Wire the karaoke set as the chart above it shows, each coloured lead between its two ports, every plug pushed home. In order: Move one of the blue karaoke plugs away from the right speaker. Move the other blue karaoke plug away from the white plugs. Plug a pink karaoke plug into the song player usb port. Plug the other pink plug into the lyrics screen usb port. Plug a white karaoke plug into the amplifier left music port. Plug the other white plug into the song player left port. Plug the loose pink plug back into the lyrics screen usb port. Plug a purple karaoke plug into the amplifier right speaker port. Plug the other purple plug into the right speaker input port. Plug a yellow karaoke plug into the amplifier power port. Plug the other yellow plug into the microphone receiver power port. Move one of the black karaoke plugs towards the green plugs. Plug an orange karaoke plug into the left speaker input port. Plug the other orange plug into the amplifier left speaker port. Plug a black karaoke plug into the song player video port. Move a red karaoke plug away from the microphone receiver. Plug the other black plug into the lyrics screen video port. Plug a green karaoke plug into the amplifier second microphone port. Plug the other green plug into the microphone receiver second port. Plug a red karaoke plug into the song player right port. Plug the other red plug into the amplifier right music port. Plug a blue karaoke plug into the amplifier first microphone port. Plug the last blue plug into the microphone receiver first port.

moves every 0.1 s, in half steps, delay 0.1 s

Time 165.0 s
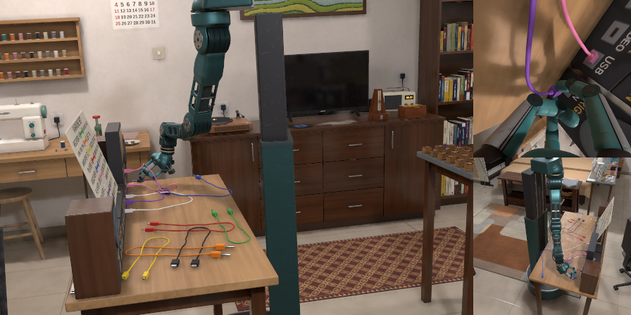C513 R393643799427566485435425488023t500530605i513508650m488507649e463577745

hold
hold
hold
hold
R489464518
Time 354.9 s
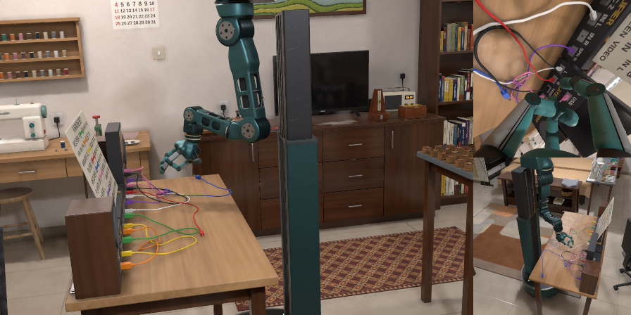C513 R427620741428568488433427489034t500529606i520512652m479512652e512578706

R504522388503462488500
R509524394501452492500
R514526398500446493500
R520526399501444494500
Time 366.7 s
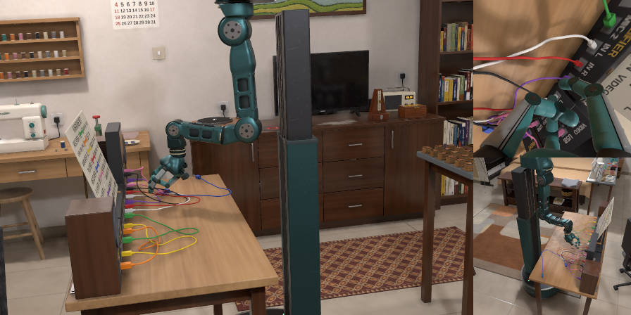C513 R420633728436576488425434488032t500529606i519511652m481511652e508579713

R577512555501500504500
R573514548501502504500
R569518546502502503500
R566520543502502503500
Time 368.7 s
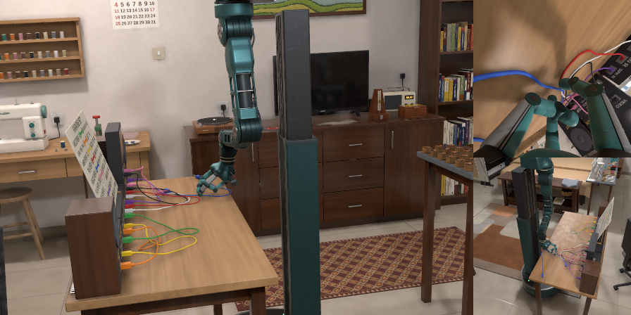C513 R459647756430571487431429487032t500529606i519511652m481511652e505577694

hold
hold
Ri491495500m509495500
Ri491495501m509495501
Ri491495500m509495500
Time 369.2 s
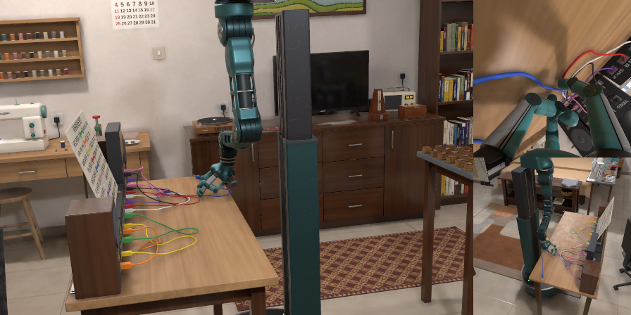C513 R459648756431571487430429487026t500529606i515509653m484509653e505577694

Ri494496500m506496500
R499504496i491495498m508495498
Ri488493496m511494497
Ri486492495m512493496
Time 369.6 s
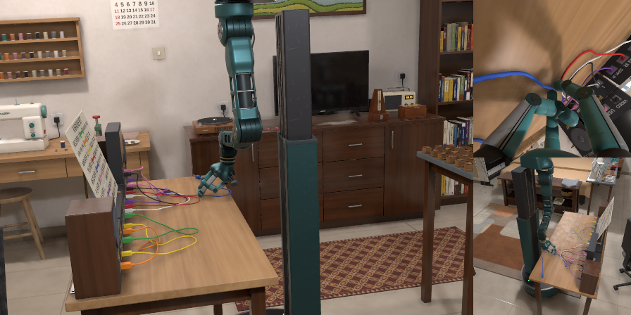C513 R459648756430570487431429487016t500529606i509505654m492505653e505577694

Ri486492493m511493495
Ri486492491m511493493
Ri489494492m510494492
hold
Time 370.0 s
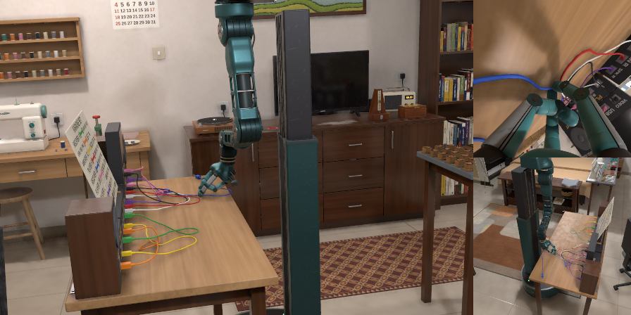C513 R459648756430570487431429487014t500529606i508504654m493504654e505577694

hold
R518506494t500500499i499499498m500500499
R536506491i498499497
R551506488m501499498
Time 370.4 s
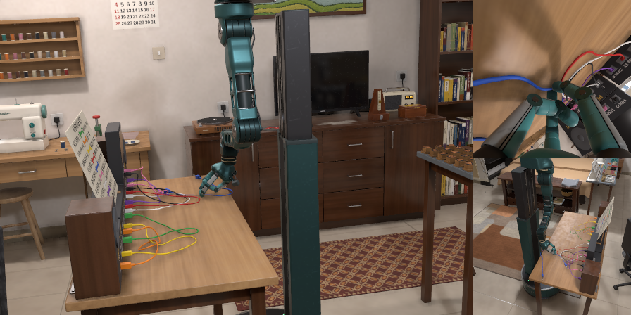C513 R461648756430570487431429487015t500529606i508505653m492505653e505577694

R558506487i496498496m502499498
R562504487t500500501i497499499m504498498
R563504488i498499500m505497499
R563504488i498499501m506497500
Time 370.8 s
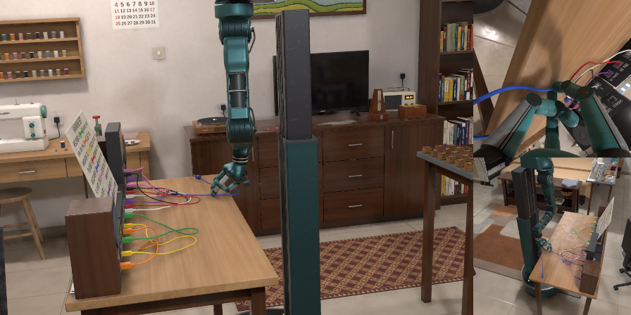C513 R473648754430570487431429487015t500529606i508505652m492505652e499576690

R563504488m507496499
R561506488t500500499m508495498
R552506489t500500498i499500500m510494495
R533506491m510494493
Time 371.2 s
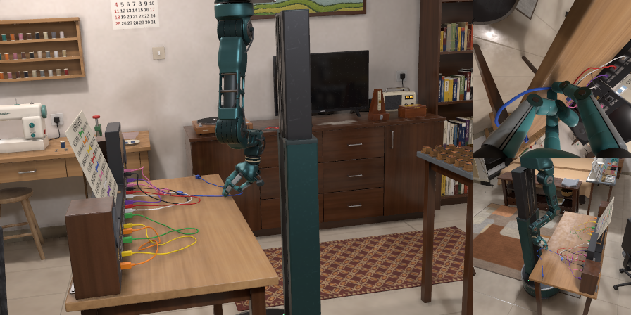C513 R484648752430570487431429487015t500529606i507504653m491505655e491576692

R515508494m508495494
Rt500500501m505497495
Rm504498495
Rt500500502m503498495
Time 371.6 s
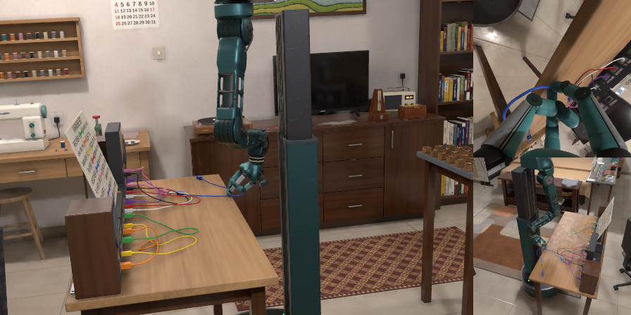C513 R487648752430570487431429487014t500529604i508504653m493504653e490576693

Ri498499498m500500499
Rm498501502
Ri506503499m490506503
Rt500500498i509505499m489506502
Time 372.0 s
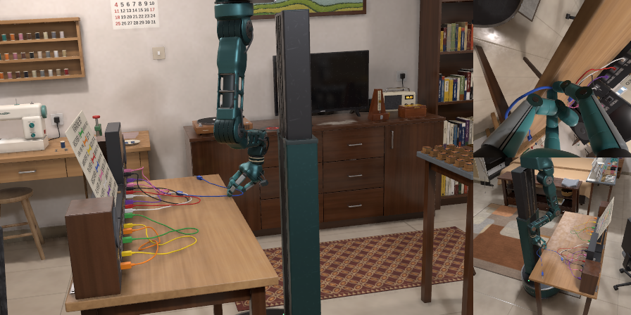C513 R487648752430570487431429487014t500529607i508505652m493504651e490576693

Ri509505499m489507501
Ri508505501m494503501
Ri503502501
Rt500500501i500500501
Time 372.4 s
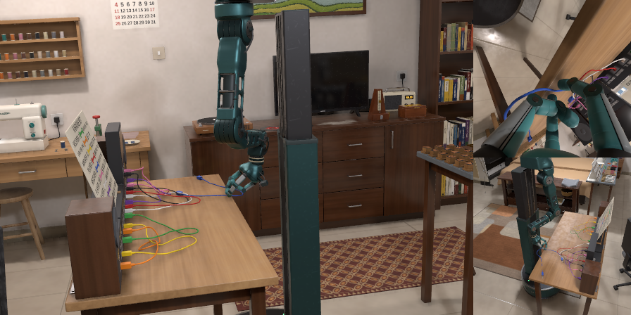C513 R487648752431571487430429487030t500529604i518510652m482510652e490576693

Rm501500500
Rt500500502
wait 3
R505502496
hold
R506502498
